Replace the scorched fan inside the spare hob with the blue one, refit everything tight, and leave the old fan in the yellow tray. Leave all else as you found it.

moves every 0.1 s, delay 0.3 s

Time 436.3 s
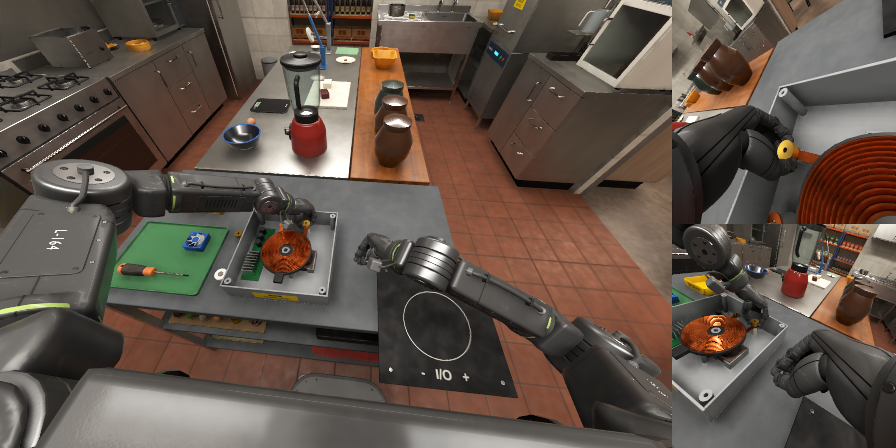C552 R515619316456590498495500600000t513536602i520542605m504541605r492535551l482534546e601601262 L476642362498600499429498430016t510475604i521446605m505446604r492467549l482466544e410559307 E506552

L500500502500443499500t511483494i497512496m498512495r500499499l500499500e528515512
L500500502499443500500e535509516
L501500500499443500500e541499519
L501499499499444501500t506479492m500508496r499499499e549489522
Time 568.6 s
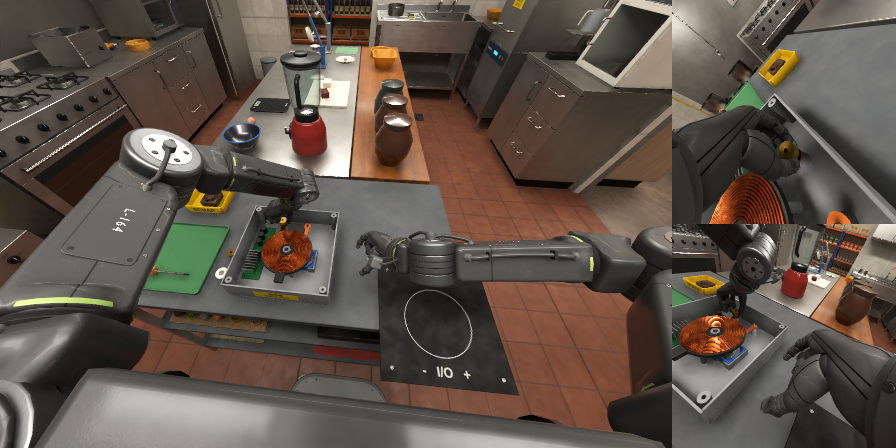C552 R516618317457590498495500600040t512503605i513575605m505536562r492534555l483533550e609565280 L458640365500600500597500476022t513478604i520445606m505442605r491467556l482467550e435553317 E506552

L500499499500511500500t501487496i499507498m500506498r500500498l501500498
L500499499500521500500r500500498
L500499499500531500500t500485495i499508497m500508497r500500498l501500498
L499499499500540500500r500500498l500500498
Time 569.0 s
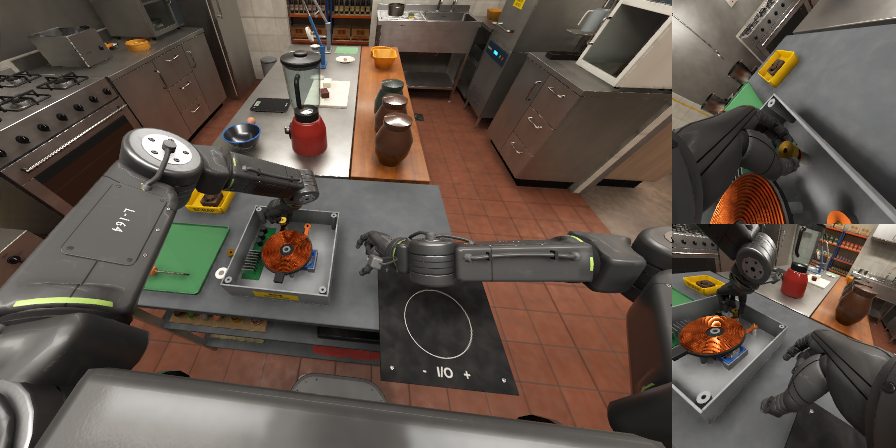C552 R516618317456590498495500600040t512503605i513575605m505536562r492534555l483533550e609565280 L458640365500600500597500474018t513476604i520445605m505445605r492467554l482467548e435553317 E506551

L500500498500546500500e468492491
L500500498500549500500t501484495i499507498r500500498l500500498e458503487
Re500501500 L500499498500551500500t501483495i499508498m499508497r500500498l500499498e449515481
L500499499501552499500t501481494i499509498m499509497r500499498e449519478
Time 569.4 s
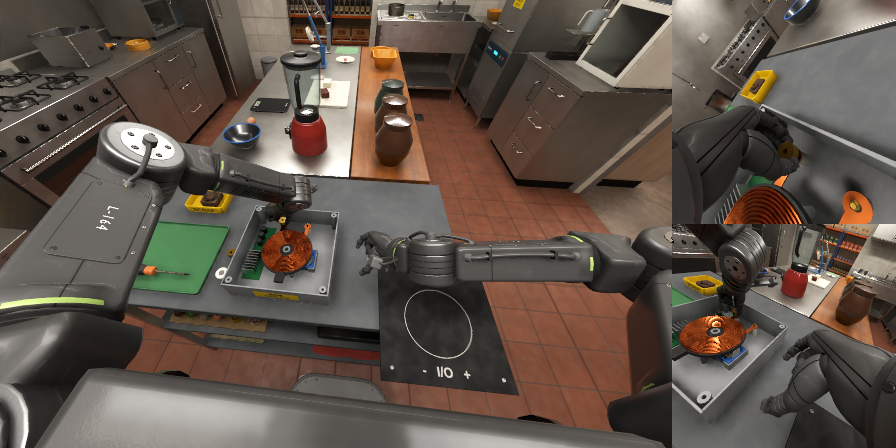C552 R516618317456590498495500600040t512503605i513575605m505536562r492534555l483533550e609565280 L458640365500600500582500443017t513476604i520447605m506445605r492467551l482467546e430551316 E506551

L499499499501552499500t501479493i499510497m499511496e451518475
L499499499501552500500r500499499l500499499
L499499499501552500500m500510496r500499499e468507480
L499499499501552500500t501479492e473502482
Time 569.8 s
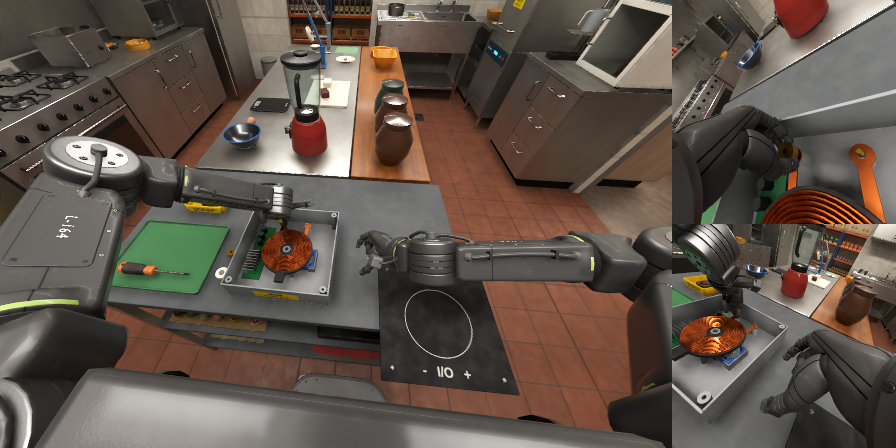C552 R516618317457590498495500600040t512503605i513575605m505536562r492534555l483533550e609565280 L458640365500600499539499408017t513476604i520447605m505445605r492466549l482466544e416552311 E506551

L499500499500552499500e479501485
L499500499500550499500e488499491
L500500500500545499500t500480493r500499499l500499500e497495498
L500500501500539499500e503493502
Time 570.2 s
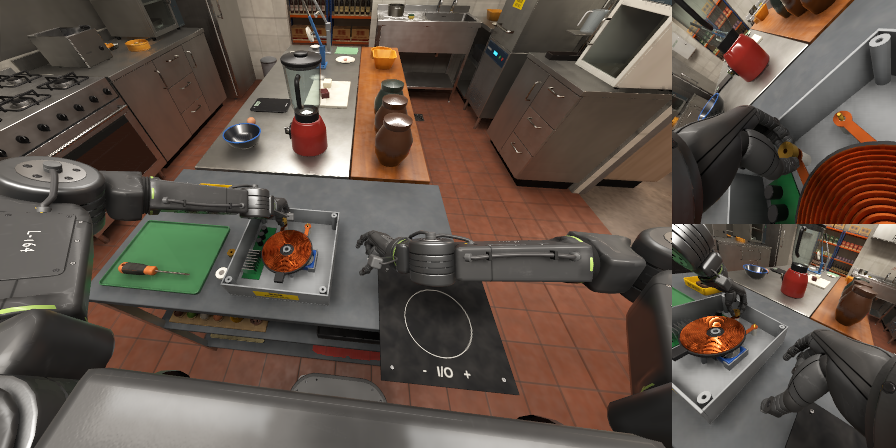C552 R516618317457590498495500600040t512503605i513575605m505536562r492534555l483533550e609565281 L458640365499600499482499402016t514475604i520446605m505446605r492465548l482465543e405555304 E506551

L500499501501536499500e501508501
L500499501501537499500
L500499501501540499500
L500499501500545498500
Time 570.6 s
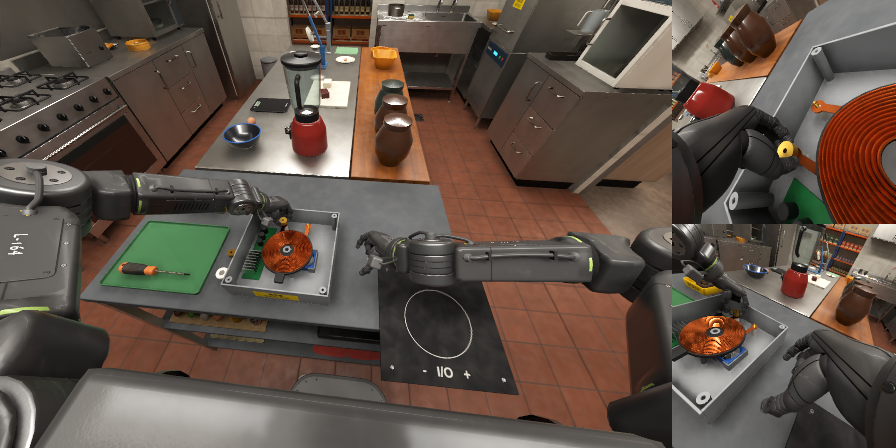C552 R516618317457590498495500600040t512503605i513575605m505536562r492534555l483533550e609565280 L458641365499600499437499422016t514475604i520446605m505445605r492465547l482465543e402555302 E506552

L500499500500549498500
L500499500499551498500
L501499500499550498500t498479492r499499500
L501499500499544498500
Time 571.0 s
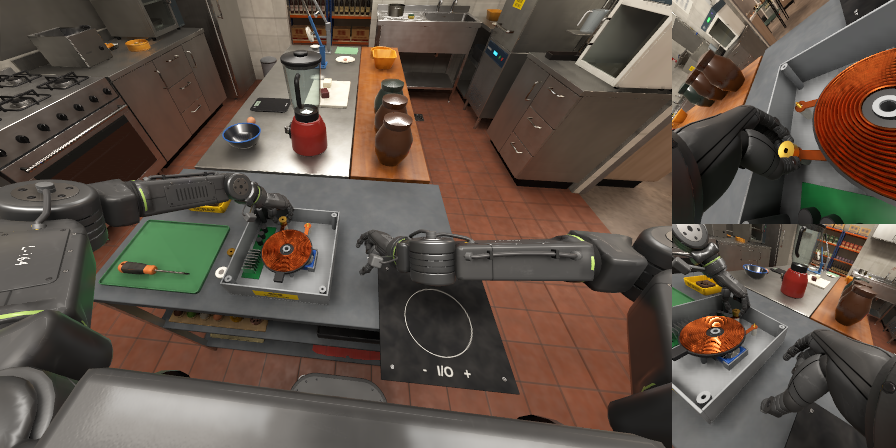C552 R516617318457590498495500600040t512503605i513575605m505536562r492534555l483533550e609565281 L458640366498600500410498457017t515475604i520446605m505446605r492464547l482465543e401562301 E506552

L501499500499536498500e537506519
L501499499500524499500
L501498499500514499500t497484495i498509498m500508497
Lt499494498i499503499m500503499
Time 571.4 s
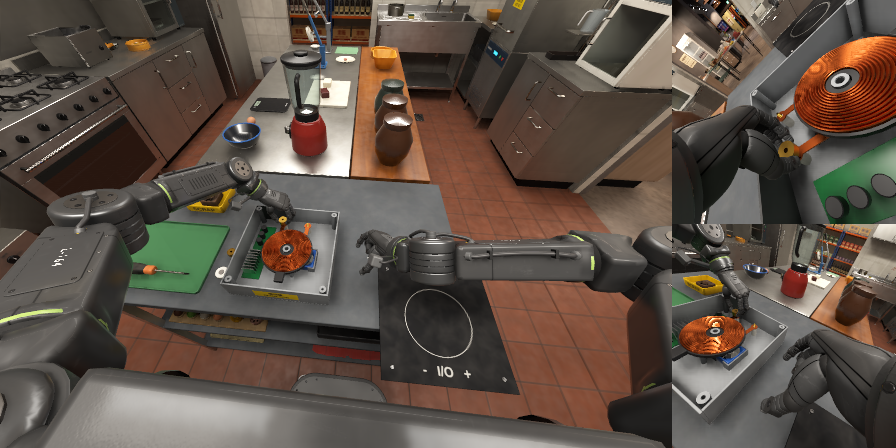C552 R516617318457590498495500600040t512503605i513575605m505536562r492534555l483533550e609565281 L458640366499600500400499508016t515475604i520446605m505446605r491464547l482464543e409569305 E506552

Lt500501500i500499500m500499500
Lt500501500i500499500
Lt500502500i500498500m500499500
L501499499t500502500i500498500m500498500
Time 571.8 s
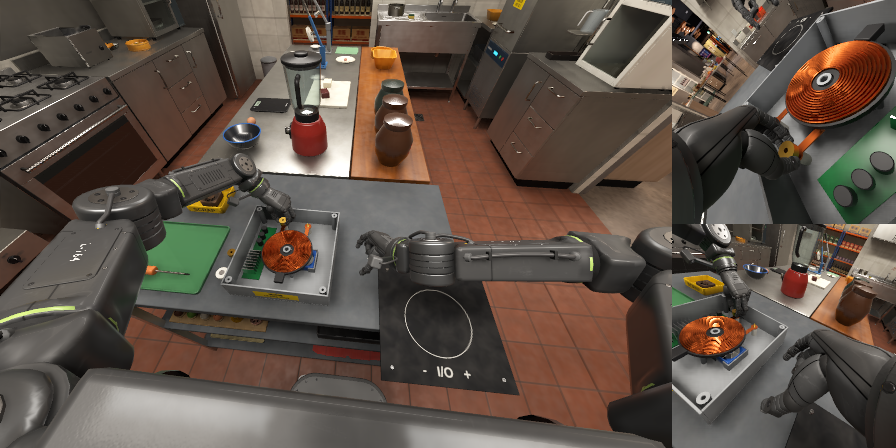C552 R516618317457590498495500600040t512503605i513575605m505536562r492534555l483533550e609565280 L458640365500600501403500524018t515476604i520445605m505445605r491464547l482464543e415570308 E506551

Lt499505500i500495500m500495500r500500501l500500501
Lt498508500i500493500m500493500r500502503l500502502
Lt498506500r501503504l501503503
Lr500501504l500501503
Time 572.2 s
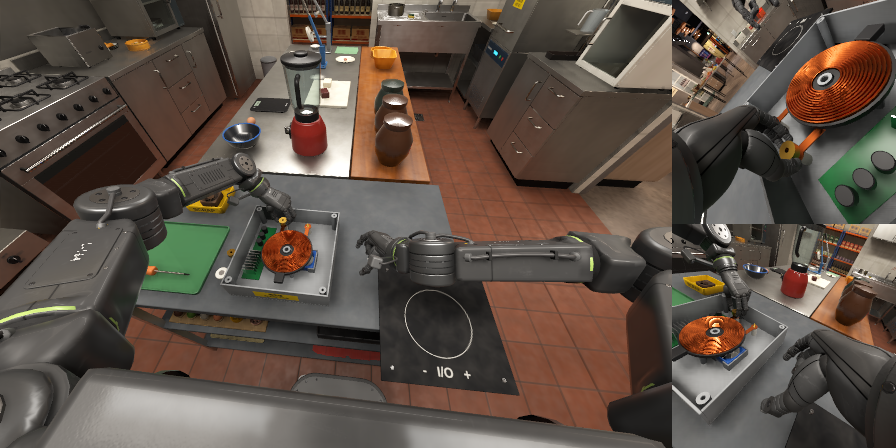C552 R516618317457590498495500600040t512503605i513575605m505536562r492534555l483533550e609565280 L458640365500600500403500525023t515479604i520443605m505443605r491464547l482464543e415570308 E506551

Lt499501500r500500503l500500502
Lr500500503l500500501
L500499499500498500500t499500500r500501503l500500501
L500494499500490500500l501500501
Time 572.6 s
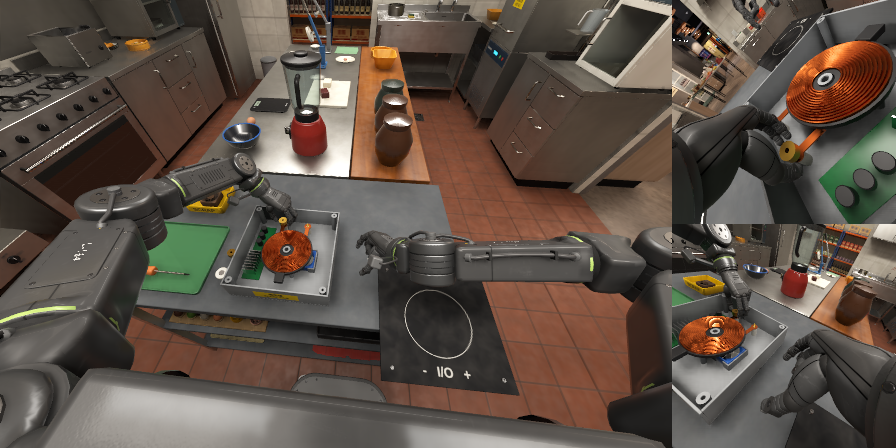C552 R516618317457590498495500600040t512503605i513575605m505536562r492534555l483533550e609565280 L458640365500600500403500525036t514485604i520437605m505437605r492466551l482467546e415570308 E506552

L500488499500479500500r500500502
L500483499500462501500l500500501
L500482498500448501500l500500501e460474480
L500484498501442500500l500500501e464469481
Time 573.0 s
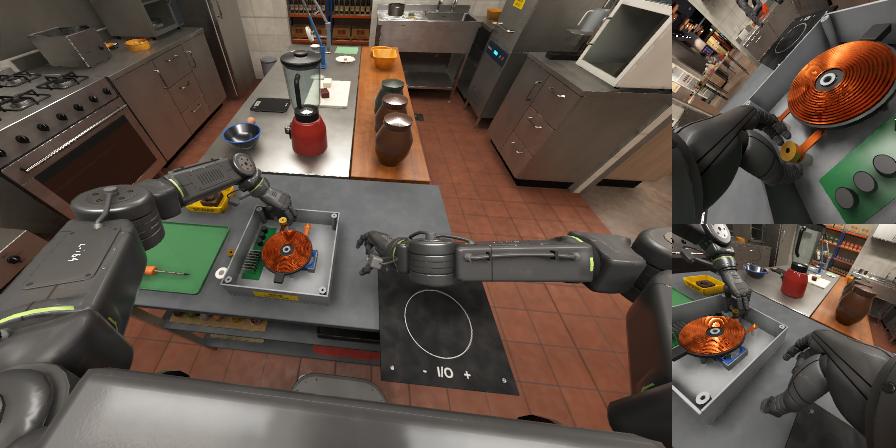C552 R516618317457590498495500600040t512503605i513575605m505536562r492534555l483533550e609565280 L458640365500600500402500519036t513485604i520436605m505437605r492467555l482466547e414570307 E506552

L501488497501443499500l500500501e475464487
L502491497501447498500
L502493497501452497500e495469498
Re500501500 L503495497500456497500e496488497
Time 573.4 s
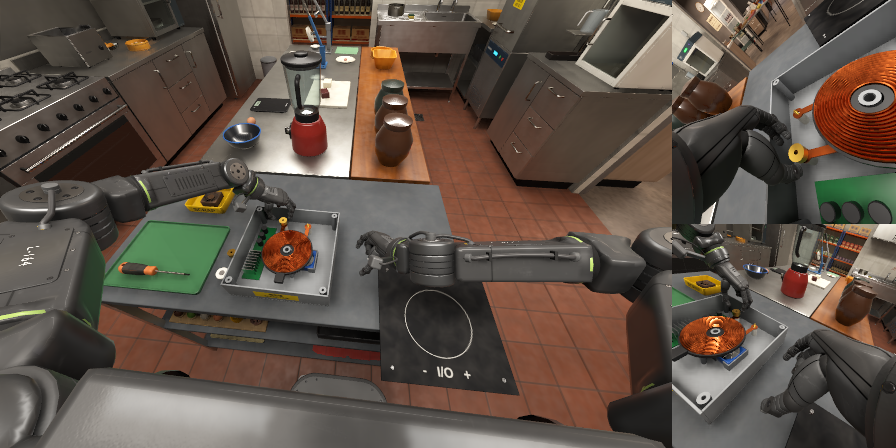C552 R516618317457590498495500600040t512503605i513575605m505536562r492534555l483533550e609565280 L458635366497600500406497466036t513485604i520436605m505437605r492466556l482466549e403563302 E506551

L503497498500457497500l501500501e494509494
L502498499501451499500
L500498501502442500500
L499497502503434500500l500501500e516519511
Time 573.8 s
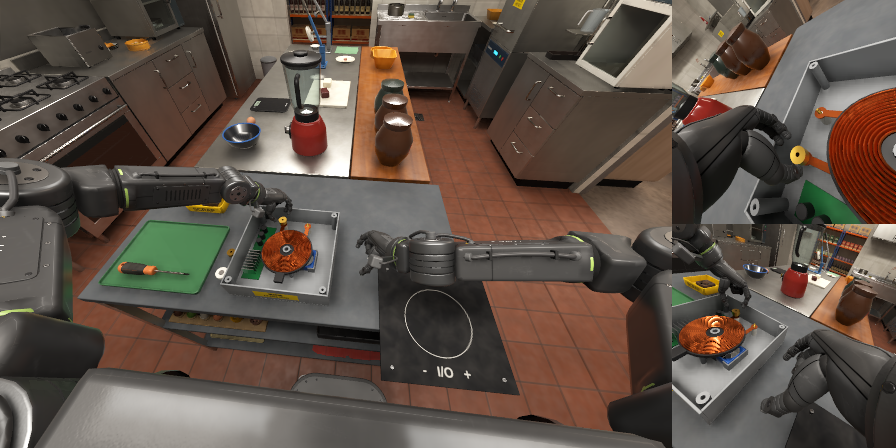C552 R516618317457590498495500600040t512503605i513575605m505536562r492534555l483533550e609565280 L458633365499600499436498423036t513485604i520436605m505437605r492466556l482466549e399553300 E506552

L500497503503430500500l500501500
L501499502503428500500e538510526
L501503500502428501500e551498533
L501507499501429501500e563483537
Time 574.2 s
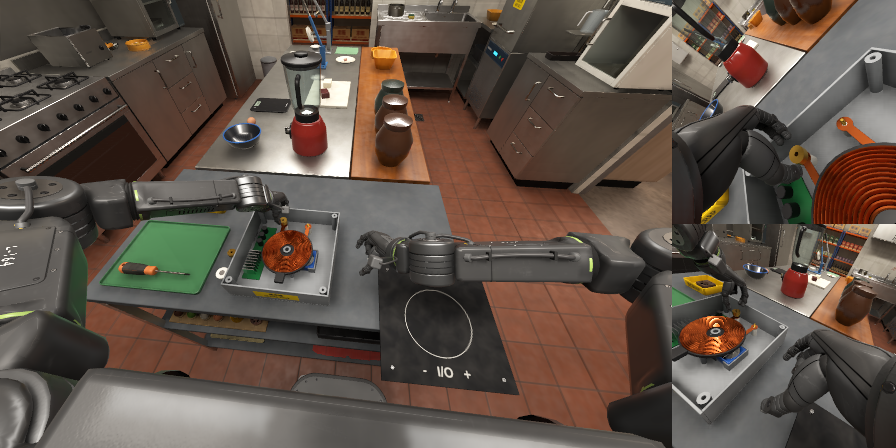C552 R516618317457590498495500600040t512503605i513575605m505536562r492534555l483533550e609565280 L458634365500600498494498400036t513485604i520436605m505437605r492466556l482467550e399559300 E506551

L500511499500429502500e575474537
L499513500500436503500e575477530
L498513500501447503500e565486521
L499509500501463502500e546495512
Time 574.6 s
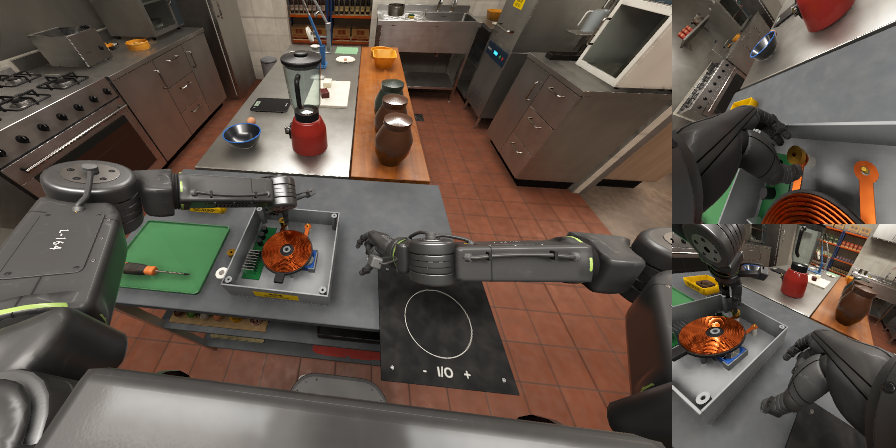C552 R516618317457590498495500600040t512503605i513575605m505536562r492534556l483533550e609565280 L458636365502600499566498425036t513485604i520436605m505437605r492466556l482467550e413560309 E506551

Le527498506
hold
hold
hold
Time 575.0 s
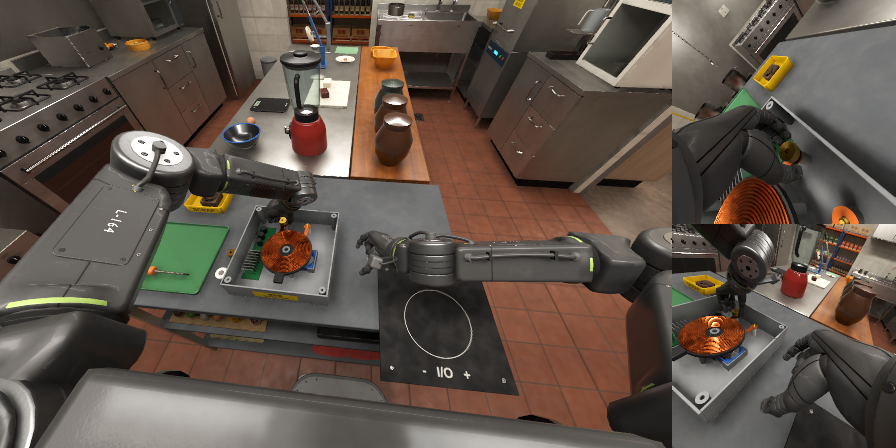C552 R516618317457590498495500600040t512503605i513575605m505536562r492534555l483533550e609565280 L458640365500600500596500471036t513485604i520436605m505437605r492466556l482467550e432554316 E506552

hold
Lt500499500i499502500m500501500
Lt500493500i499507500m500507500
Lt500491500i500509500m500509500
Lt500493499i500503499m500503499r500500499
